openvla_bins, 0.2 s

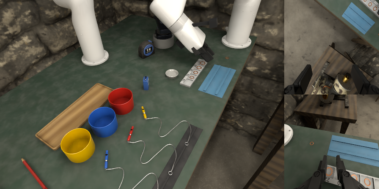R 252 -159 734, 73 63 24, -36 67 -65, 23. L 442 -141 440, -6 77 64, -5 -64 77, 89. Camera 470, -9 -72 -69

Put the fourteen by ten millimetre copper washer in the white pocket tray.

158 116 136 126 124 119 65 128 128 128 128 128 128 255
